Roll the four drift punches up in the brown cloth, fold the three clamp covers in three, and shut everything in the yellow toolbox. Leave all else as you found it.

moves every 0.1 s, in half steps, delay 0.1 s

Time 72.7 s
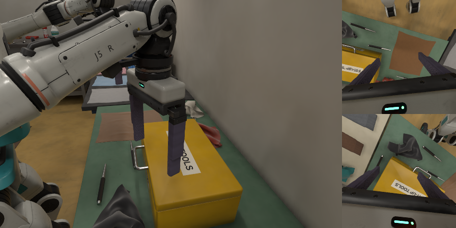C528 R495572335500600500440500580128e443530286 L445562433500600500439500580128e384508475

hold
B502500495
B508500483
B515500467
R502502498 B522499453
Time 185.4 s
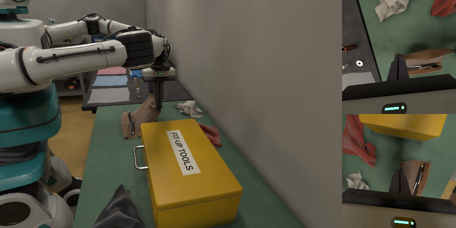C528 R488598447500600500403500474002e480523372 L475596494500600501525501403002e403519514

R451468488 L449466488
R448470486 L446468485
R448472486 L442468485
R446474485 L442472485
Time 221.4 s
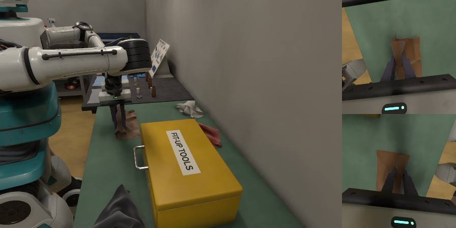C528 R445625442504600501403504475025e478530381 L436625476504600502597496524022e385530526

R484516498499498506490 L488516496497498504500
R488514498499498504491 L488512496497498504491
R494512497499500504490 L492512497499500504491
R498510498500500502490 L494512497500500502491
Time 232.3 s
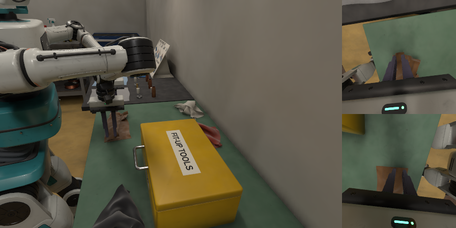C528 R439624428500600500403500474022e481528372 L426624487500600501597500525016e372529531

hold
hold
R500502500 L500502502
R500504498 L500504502
R501506496 L499506504
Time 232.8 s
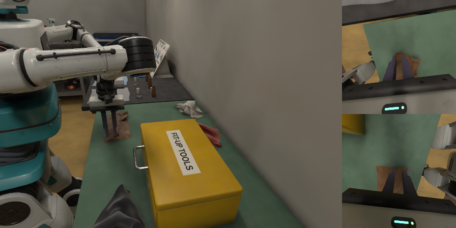C528 R439624427500600500403500474022e481528371 L426624487500600501597500525016e372529531

R501508496 L499508504
R501508494 L499508504
R501508494 L499508506
R501506496 L499506506
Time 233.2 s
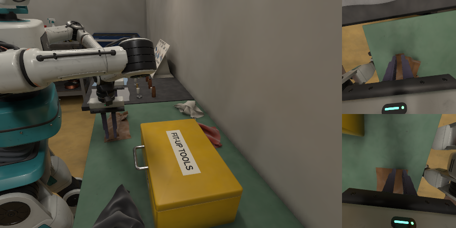C528 R439625426500600500403500474022e481528371 L426625488500600501597500525016e371530531

R500506498 L499506504
hold
hold
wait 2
R500502500 L500504500
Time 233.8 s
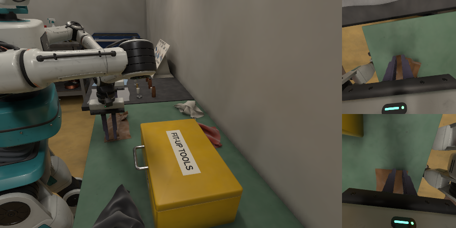C528 R439626426500600500403500474022e482529371 L426626488500600501597500525016e371530531

R500504500
R500504500
R500504500 L500504500
R500504500
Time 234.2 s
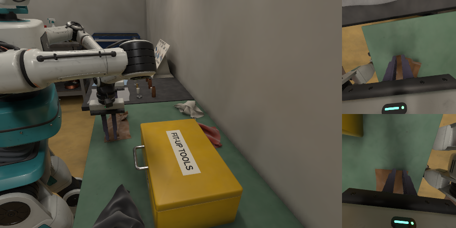C528 R439627426500600500403500474022e482529371 L426627488500600501597500525016e371530531

hold
R500502500 L498502500
R500504500 L498504500
R500506500
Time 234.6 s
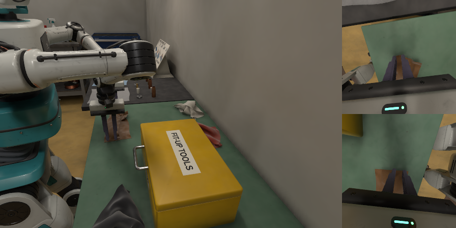C528 R440627426500600500403500474022e482530371 L426627488500600501597500525016e371531531

R500506500
R500506500 L500502500
R500506500 L500504500
hold
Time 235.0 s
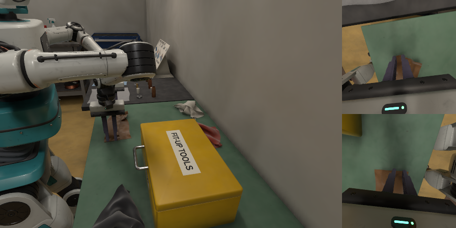C528 R440628426500600500403500474022e482531371 L425628488500600501597500525016e371531531

R500504500
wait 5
L500502500
R500504500
L500504500
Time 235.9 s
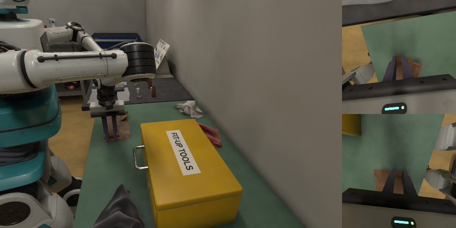C528 R439629426500600500403500474022e482531371 L425628488500600501597500525016e371531531

R500504498
L500502502
R500506498 L499502504
L499504506
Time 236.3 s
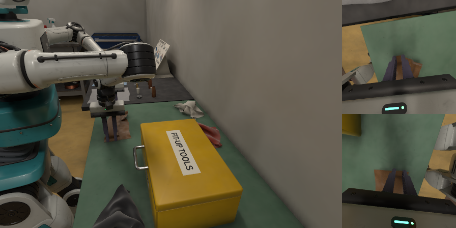C528 R439629426500600501403500474021e482531371 L425629488500600501597500525016e371531531

L499504506
L499504508
R501504496 L499504508
R501506496 L499504508
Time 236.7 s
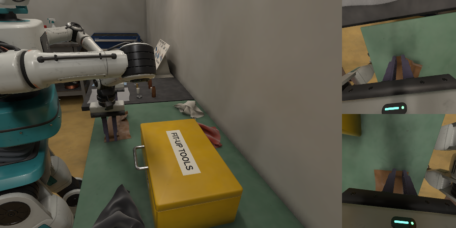C528 R439629426500600501403500474021e482531371 L425629489500600500597500525016e370532531

L499504508
L497506508
R501506496 L497506508
R501506494 L496506510
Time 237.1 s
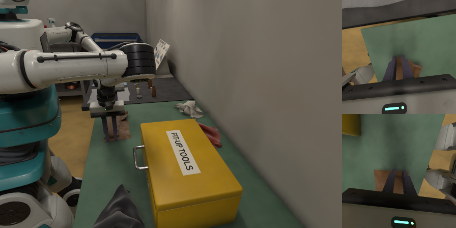C528 R439629426499600501403500474022e482531371 L425629490501600500597499525016e369532531

L496506510
L496506510
L498506510
R503508494 L498506510
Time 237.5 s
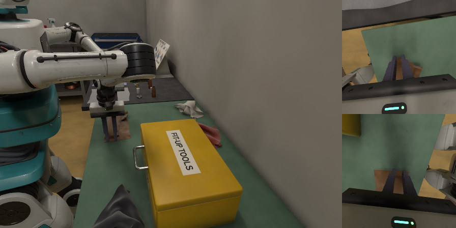C528 R439629426499600501403500474022e482531370 L425629492501600500597499525016e368532532

L496504510
L497504508
hold
hold
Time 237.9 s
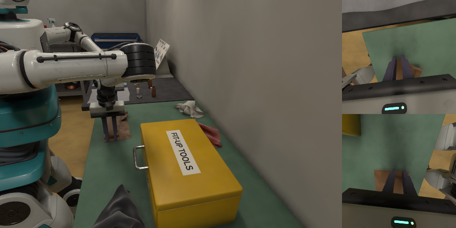C528 R440629426499600501403500474022e482531370 L424629493500600500597500525016e367532532

R501500494 L500496502
R501492494496500497500 L500490502
R503484496 L502480500
R500474500 L502472500
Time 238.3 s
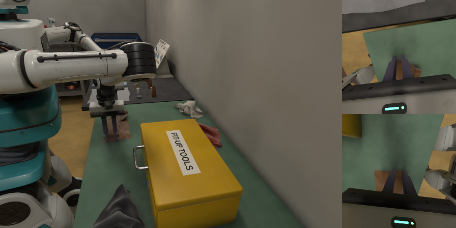C528 R440628425500600500403500474022e482531370 L424628493500600500597500525016e367531532

R500472500498500500500 L500472498500500502500
R502474500496502499508 L501474496500500502509
R499480508 L502478490
R496482516500500500530 L503482480500500500532
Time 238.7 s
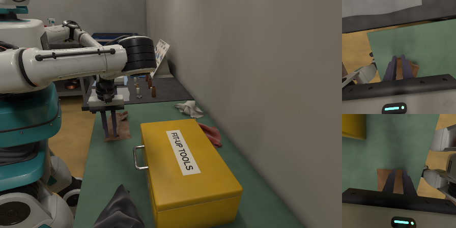C528 R440622425500600499403500475022e482527370 L424622492499600501597500525016e366529532

R494484525 L508486465
R491486535500500500537 L508486451500500500531e540488490
R489490543 L509490443e549488487
R489494543500500500516 L509494443500500500519e549494485
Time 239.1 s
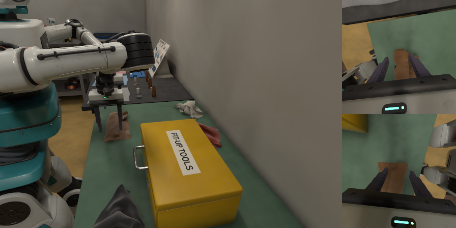C528 R438619431500600498403500475075e480526374 L426618484500600501597500525074e371527531

R491498535 L505498452
R492500525 L506498464
R496500516 L503498480
hold
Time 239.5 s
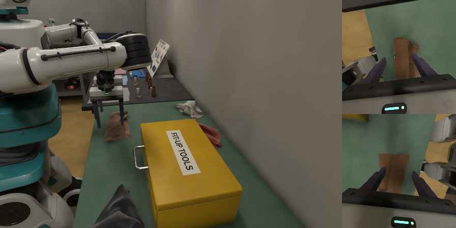C528 R436618438500600498403500475088e477527381 L427617474500600501597500525087e381526528

hold
hold
R501504496500500500496 L501506504500500500495
R503510494500500500489e500496500 L502514510500500500485
R503516492e503500496 L503518517
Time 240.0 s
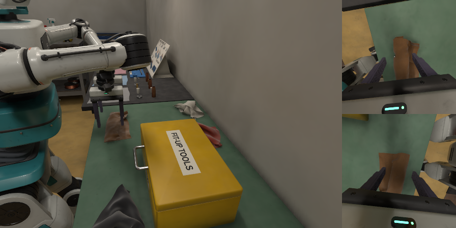C528 R436618438500600498403500475088e477527381 L427618474500600501597500525087e381527528

R504520490500500498486 L505522521500500500486
R502522490 L501524516
R503520494 L500522510
R501518496 L501520506
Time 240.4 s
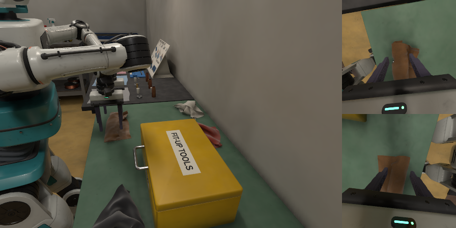C528 R437623437501600498403501475074e477528381 L428623478499600501597501525068e380529528

R500516498 L502518502
R500516500 L500518498
R500516500 L500516498
R500514500 L500514500
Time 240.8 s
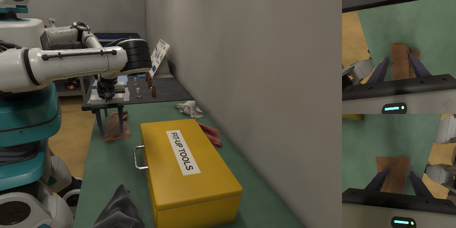C528 R437626436501600498403501475074e477531381 L428627478499600501597501525068e380531528

R500512500 L500512500
R500510500 L500510500
R500508500 L500508500
R500506500 L500506500
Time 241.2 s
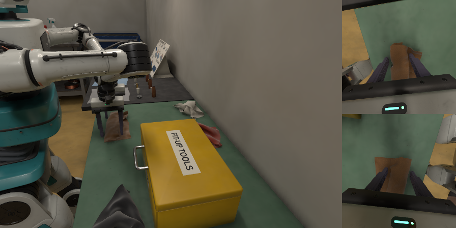C528 R437629436501600498403501475074e477532382 L428630478499600501597500525068e381532528

R500504502
hold
R500504500
hold
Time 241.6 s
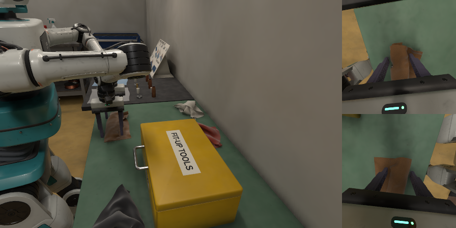C528 R437630436502600499403501475074e477533382 L428630478500600501597500525068e381532528

R500502500500500502500
hold
R502504500500500502491 L500506502498500502492
R504504501
R506504501500500500483 L502506500500500502485
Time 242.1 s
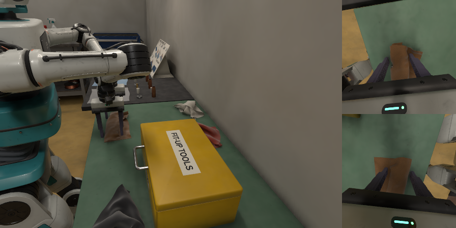C528 R437630436501600499403501475074e477533381 L428630478500600501597500525068e381533528

R508504501 L504506501
R510502502500500502474 L502506500498500502487
R506502499 L502506502
R506504501498500500490 L502506502500500502491
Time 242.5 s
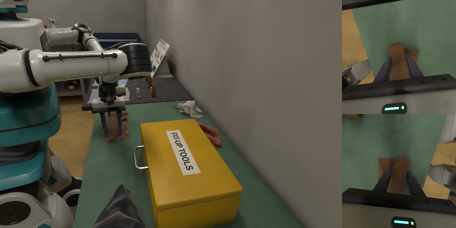C528 R438630437501600499403501475048e478533381 L429630479500600501597499525045e381533528

R508504501498500500500 L502506502500500502500
R508504501500500502491 L502506500498500502493
R510504502 L504506501
R508504501498500500490 L504506503500500502490
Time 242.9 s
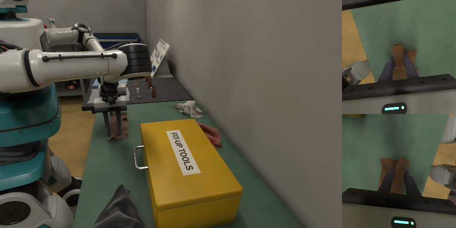C528 R440630437501600499403500475034e478533380 L430630479500600501597500525030e382533528

R510504502498500500490 L504506503
R508504501500500500490 L502506500
R506504501
hold
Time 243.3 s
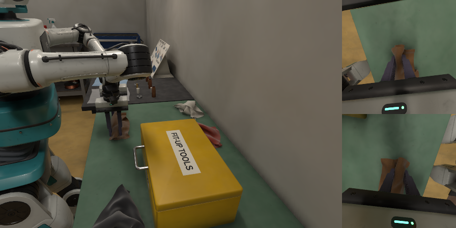C528 R441630437500600499403500475031e478533380 L431630479500600501597500525021e382533528

hold
L502506500500500500490
L502506500500500500490
L500506500498500500490
hold
